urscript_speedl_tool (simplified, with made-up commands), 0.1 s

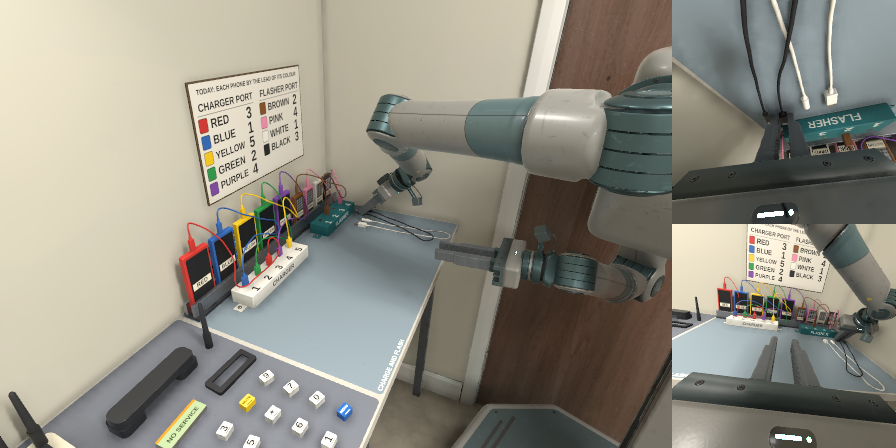R 238 456 736, -86 10 50, 50 -1 87, 26. L 87 551 1158, -57 72 40, -57 0 -82, 14. Base. Camera 569, -1 46 89, 100 1 0

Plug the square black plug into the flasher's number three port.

right: speedl(in_tool([0.000, 0.000, 0.000, 0.00, 0.00, 0.00]), a=5)
right: rq_move(204)
left: speedl(in_tool([-0.033, 0.002, -0.030, 0.00, 0.00, 0.00]), a=5)
left: rq_move(255)
set_base([0.000, 0.000, 0.00])
